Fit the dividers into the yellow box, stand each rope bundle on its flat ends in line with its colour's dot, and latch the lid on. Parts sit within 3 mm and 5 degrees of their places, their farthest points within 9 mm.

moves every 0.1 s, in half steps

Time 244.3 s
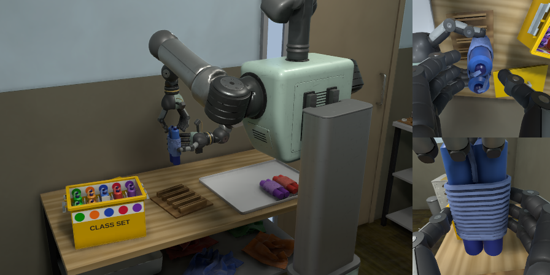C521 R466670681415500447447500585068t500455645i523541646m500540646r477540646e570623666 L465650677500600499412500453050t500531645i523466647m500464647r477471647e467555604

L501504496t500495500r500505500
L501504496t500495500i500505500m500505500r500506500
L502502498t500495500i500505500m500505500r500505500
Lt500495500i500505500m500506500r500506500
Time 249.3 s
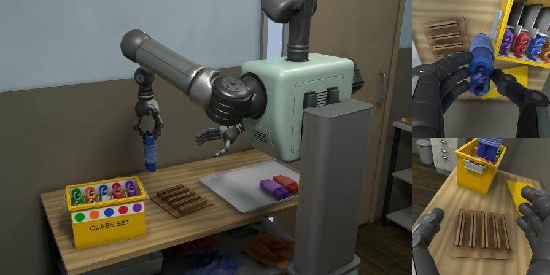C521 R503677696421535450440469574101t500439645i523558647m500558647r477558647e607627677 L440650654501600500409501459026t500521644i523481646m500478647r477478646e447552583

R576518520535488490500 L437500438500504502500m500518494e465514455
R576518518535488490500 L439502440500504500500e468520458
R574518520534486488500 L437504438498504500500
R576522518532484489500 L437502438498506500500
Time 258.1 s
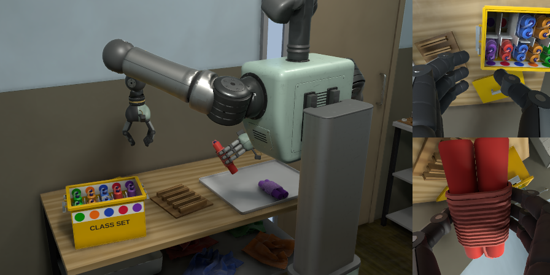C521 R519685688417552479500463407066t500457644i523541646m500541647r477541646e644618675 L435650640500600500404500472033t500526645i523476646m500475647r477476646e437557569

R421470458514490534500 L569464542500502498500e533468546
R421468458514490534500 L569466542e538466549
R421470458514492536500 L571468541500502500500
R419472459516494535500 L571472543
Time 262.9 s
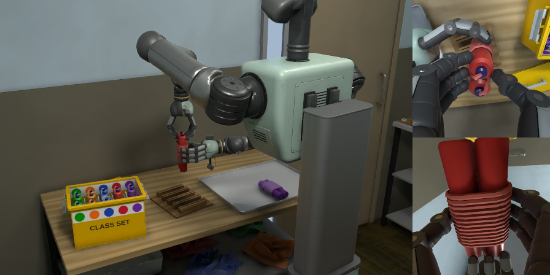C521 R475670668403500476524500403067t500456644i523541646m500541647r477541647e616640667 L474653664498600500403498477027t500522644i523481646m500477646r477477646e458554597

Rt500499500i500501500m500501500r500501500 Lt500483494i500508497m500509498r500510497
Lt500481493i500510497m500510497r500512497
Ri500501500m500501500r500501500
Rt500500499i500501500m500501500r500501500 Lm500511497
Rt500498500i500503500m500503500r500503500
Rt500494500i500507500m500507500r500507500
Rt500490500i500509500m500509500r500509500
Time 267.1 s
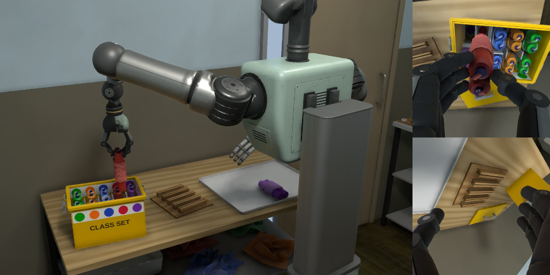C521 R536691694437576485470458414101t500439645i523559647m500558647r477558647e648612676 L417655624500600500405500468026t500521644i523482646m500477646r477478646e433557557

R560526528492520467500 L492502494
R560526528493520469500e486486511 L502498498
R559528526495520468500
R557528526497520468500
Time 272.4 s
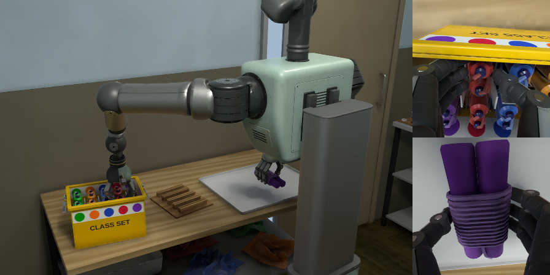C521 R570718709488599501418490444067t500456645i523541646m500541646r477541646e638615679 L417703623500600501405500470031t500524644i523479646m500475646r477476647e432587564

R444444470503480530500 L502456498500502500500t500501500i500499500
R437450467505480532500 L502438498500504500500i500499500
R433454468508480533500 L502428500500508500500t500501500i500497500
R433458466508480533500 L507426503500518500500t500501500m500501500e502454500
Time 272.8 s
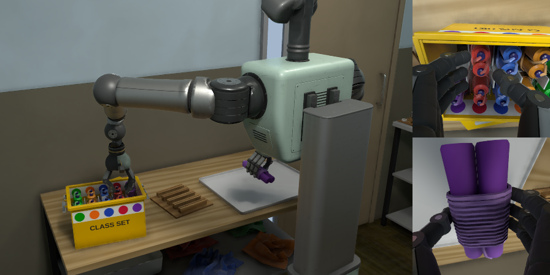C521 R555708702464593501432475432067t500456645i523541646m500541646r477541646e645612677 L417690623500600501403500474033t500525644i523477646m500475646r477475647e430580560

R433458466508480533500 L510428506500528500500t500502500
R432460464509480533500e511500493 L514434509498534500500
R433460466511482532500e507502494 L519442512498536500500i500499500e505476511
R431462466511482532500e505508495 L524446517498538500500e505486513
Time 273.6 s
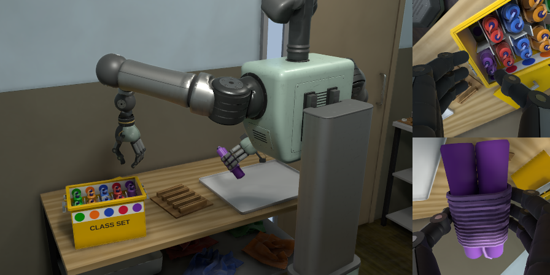C521 R523691687424566502468466411067t500456645i523541646m500541646r477541646e649616674 L427666632499600499404500529033t500527645i523475647m500475646r477475647e433566564

R428464465518488533500 L538458530500538500500
R428464465518488533500 L538462530498538500500
R426466463520488532500 L540462534498538498500e526468543
R429468467520490532500 L540466534498536498500e528468543
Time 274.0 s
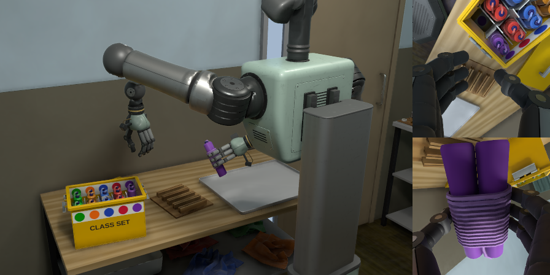C521 R507683680411545502484473405067t500456645i523541646m500541646r477541646e644624672 L435658639499600498416501555033t500527645i523475647m500475646r477475647e437560570

R428466465520492532500 L540468534500538500500e528474541
R428468463520492532500 L542468533500538500500
R426468463522494532500e446542488 L544470533500538500500
R427468465522496532500e440542487 L543472535500538500500
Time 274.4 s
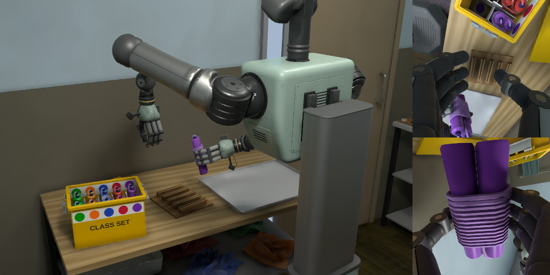C521 R490676673403522502494486401067t500456645i523541646m500541646r477541646e634633669 L444651648499600498436501576033t500527645i523475647m500475646r477475647e443554578

R425468466522496532500 L543472537500538498500
R432474472519498529500 L543474535498536498500
R443478476516498525500 L545476537498538500500
R463486484510498516500 L547478536500538500500
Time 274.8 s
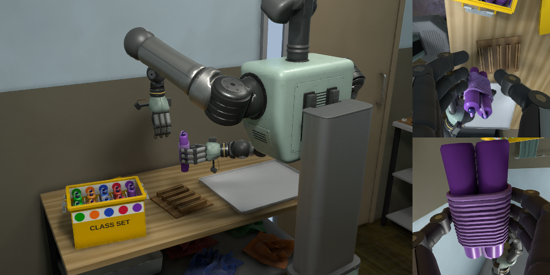C521 R476671668400502502498499400067t500456645i523541646m500541646r477541646e621642665 L453646656499600497460503592033t500527645i523475647m500475646r477475647e450551587

R484492491506500507500 L547478536500536498500
L547478536500538498500
L548482538500538498500
L545484537500538500500
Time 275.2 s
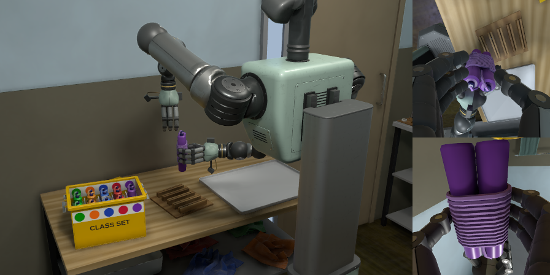C521 R475670667400500502498500400067t500456645i523541646m500541646r477541646e619643664 L463642665499600496488504599033t500527645i523475647m500475646r477475647e459548595

L545486537500538500500
L545492535500536498500
L540498532500532498500
L530500522500524500500
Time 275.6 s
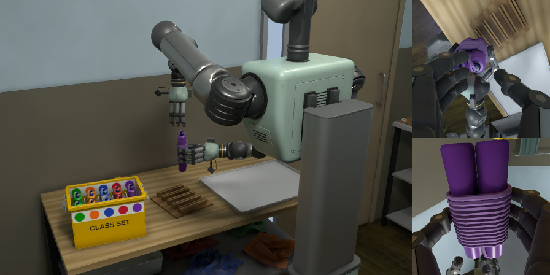C521 R475670667400500502498500400067t500456645i523541646m500541646r477541646e619643664 L472641673499600495513505599033t500527645i523475647m500475646r477475647e469547602

L517500513500516500500
L507500503
hold
hold
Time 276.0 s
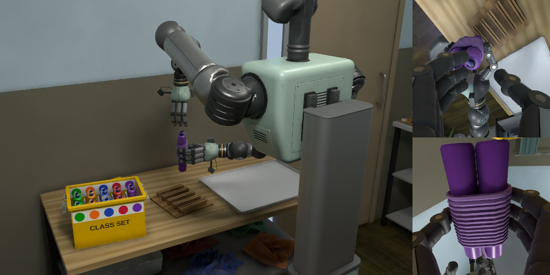C521 R475670667400500502498500400067t500456645i523541646m500541646r477541646e619643664 L474641675499600495518505598033t500527645i523475647m500475646r477475647e472548604

hold
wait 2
Lt500491500i500499500m500486501r500486501
Lm500483502r500483502
Lm500483501r500483501
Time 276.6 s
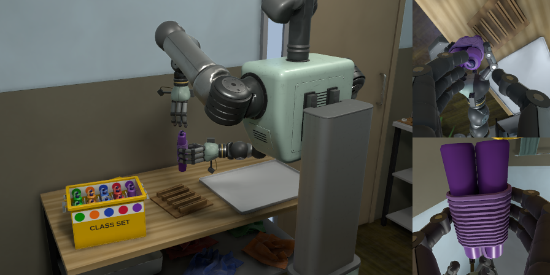C521 R475670667400500502498500400067t500456645i523541646m500541646r477541646e619643664 L474641674499600495518505598038t500522645i523475647m500466647r477466648e472548604

Li500499500m500483500r500483500
Lm500483499r500483499
Lm500484498r500483498
Lm500487499r500486498
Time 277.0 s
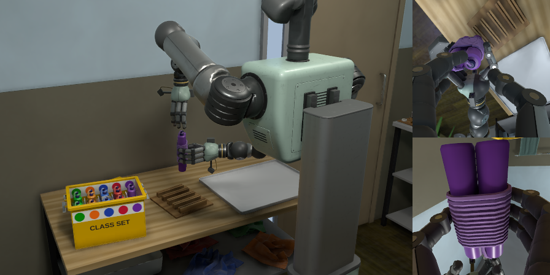C521 R475670667400500502498500400067t500456645i523541646m500541646r477541646e619643664 L473641674499600495518505598054t500518644i523474647m500446647r477446648e472548604

Lm500491499r500490499
Lm500493500
Lm500495500
Lm500496500
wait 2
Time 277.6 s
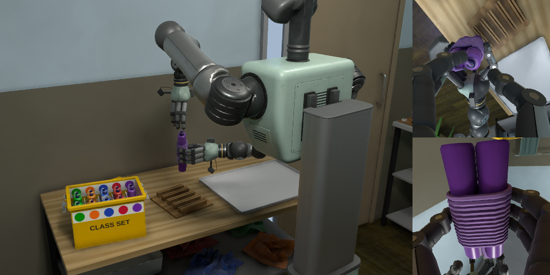C521 R475670667400500502498500400067t500456645i523541646m500541646r477541646e619643664 L473641674499600495518505598066t500518645i523474647m500434647r477436647e472548604

hold
hold
L501500496
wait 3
L500508492500498500500
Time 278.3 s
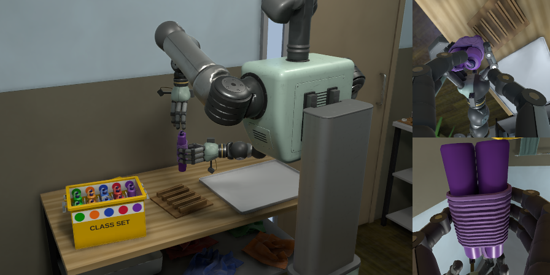C521 R475670667400500502498500400067t500456645i523541646m500541646r477541646e619643664 L474642674499600495518505598066t500518645i523474647m500434647r477436647e472548604

L499518488
L500532490498498500500
L500540492
R500498498 L501540496
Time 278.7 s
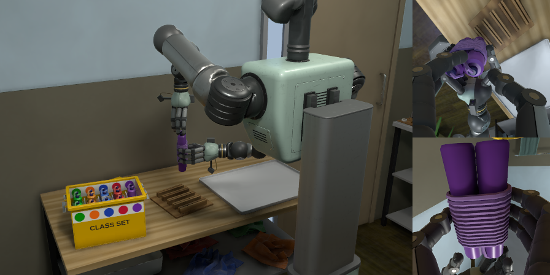C521 R475670667400500502498500400067t500456645i523541646m500541646r477541646e619643664 L473648673499600494517506598066t500518645i523474647m500434647r477436647e470551605

L500532500
L500518502
R501498496500500502500 L500506502m500501500
L502502500m500502500
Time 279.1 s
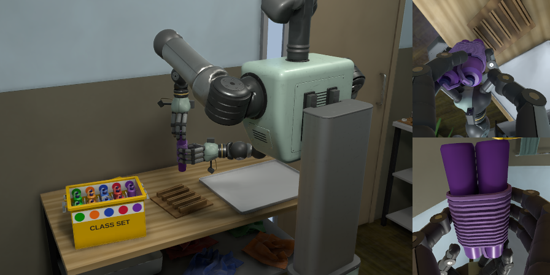C521 R475670667400500502498500400067t500456645i523541646m500541646r477541646e619643664 L473653674499600494517506598067t500518645i523474647m500433646r477435647e470554606

Lm500504501r500501500
R499496496 Lm500506501r500502500
Lm500506502r500503500
Lt500495501m500503502r500501500
Lt500492498m500504501r500501500
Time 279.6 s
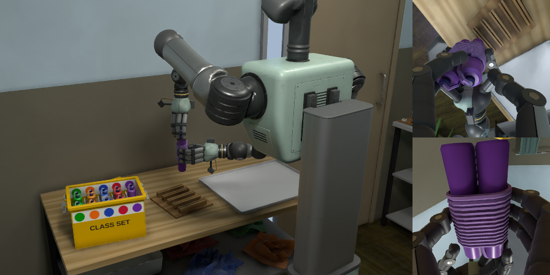C521 R475670667400500502498500400067t500456645i523541646m500541646r477541646e619643664 L473653674499600494517506598066t500517645i523474647m500433646r477436646e470555607

Lt500491498m500505502r500501501
Lt500491497
Lt500492498m500506502r500502502
Lt500492497m500505501r500503501
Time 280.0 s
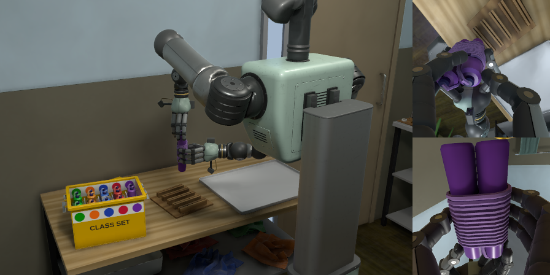C521 R475670667400500502498500400067t500456645i523541646m500541646r477541646e619643664 L474653674499600494517506598058t500508643i523474647m500433647r477435647e470555607

Lt500492498m500504501r500504501
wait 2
Lm500503500r500501500
hold
Lm500504501
Lm500507502
Rt500524496i500485498m500486499r500486499 Lr500503501
Rt500508500i500495500m500495500r500495500 Lr500504501
Rt500499500i500501500m500501500r500501500
hold
Ri500501500m500501500
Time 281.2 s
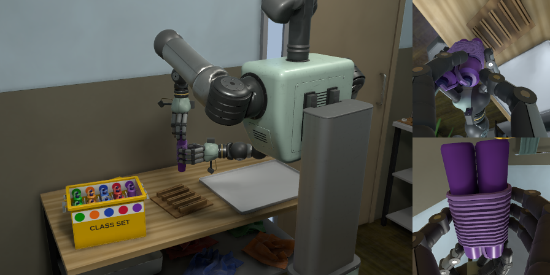C521 R475670667400500502498500400072t500454645i523544647m500543647r477543646e619643664 L474653674499600494517506598057t500506643i523474647m500431646r477433646e470555607

Rt500499500r500501500
Rt500498500i500502500m500502500r500502500
Rt500493500i500507500m500507500r500507500
Rt500491500i500511500m500512500r500510500
Rt500489500i500511500m500512500r500511500
Rt500490500i500510500m500510500r500511500
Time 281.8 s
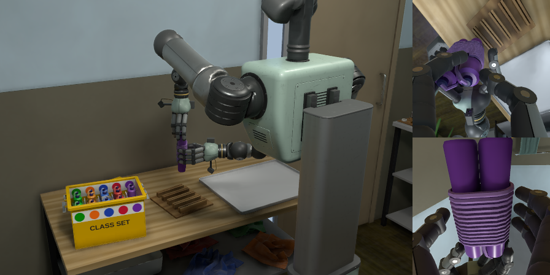C521 R475670667400500502498500400090t500446645i523553647m500554647r477552647e619643664 L474653674499600494517506598057t500506643i523474647m500431646r477433646e470555607

Rr500507500
hold
hold
hold
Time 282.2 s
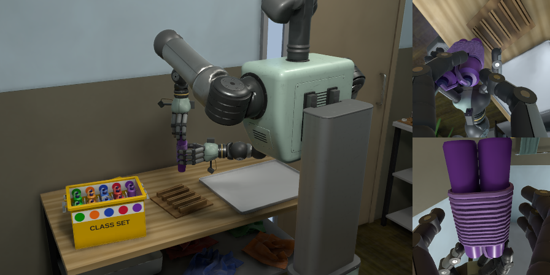C521 R475670667400500502498500400102t500439645i523559647m500559647r477559647e619643664 L474653674499600494517506598057t500506643i523474647m500431646r477433646e470555607

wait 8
R503498497
R509498496
R526498496 L497496495500498500500
R545498498 L491494490
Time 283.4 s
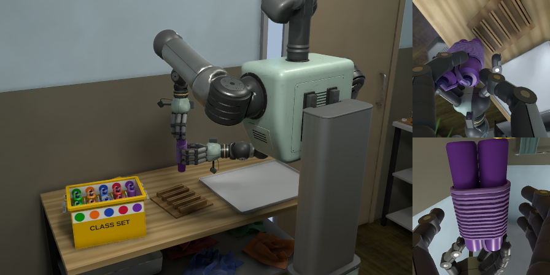C521 R479670667400500502498500400102t500439645i523559647m500559647r477559647e621643664 L473653674499600494516506599057t500506643i523474647m500431646r477433646e470555606

R567496497 L473490473500494500500
R585492495 L449488456500490500500
R589488494 L428490443500486500500
R581486496 L415492431500482498500
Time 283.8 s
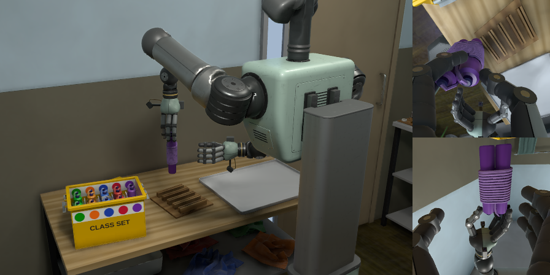C521 R497668667400500502498500400102t500439645i523559647m500559647r477559647e637638664 L461652664499600494507506600057t500506643i523474647m500431646r477433646e461552599

R554490496 L410496428500482498500
R526494496 L408500429500484500500
R510498498 L408504427500484500500
L410506430500482500500
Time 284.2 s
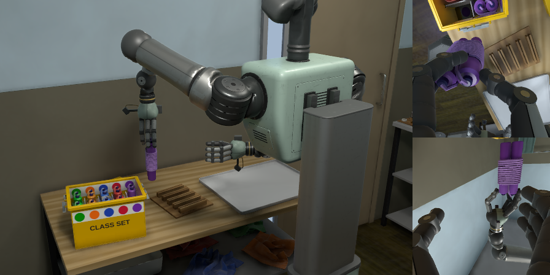C521 R502667667400500502498500400102t500439645i523559647m500559647r477559647e644635664 L444652651501600495496505600057t500506643i523474647m500431646r477433646e448552585

L415510433500482500500e455524445
L422514438500484500500
L446516453498490500500
L469512470498494502500
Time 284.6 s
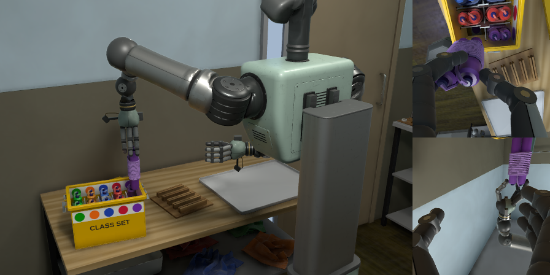C521 R502667666400500502498500400102t500439645i523559647m500559647r477559647e644635664 L426656638502600495485505599057t500506643i523474647m500431646r477433646e440556574

L487504487
L499498496500498500500
hold
hold
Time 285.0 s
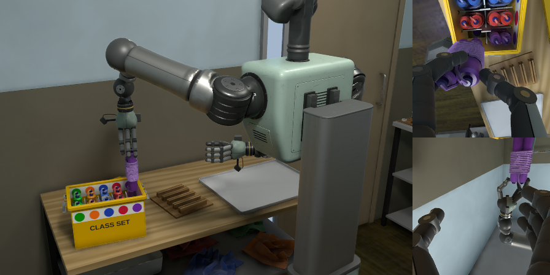C521 R502668667400500502498500400102t500439645i523559647m500559647r477559647e644635664 L425656637501600495483505598057t500506643i523474647m500431646r477433646e439557572

hold
hold
hold
L504498499
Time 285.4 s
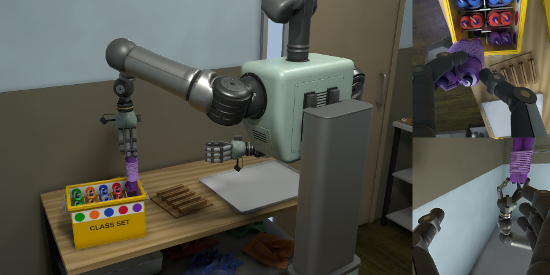C521 R502668667400500502498500400102t500439645i523559647m500559647r477559647e644635664 L425656637501600495483505598057t500506643i523474647m500431646r477433646e439557572

hold
hold
L502496498
hold
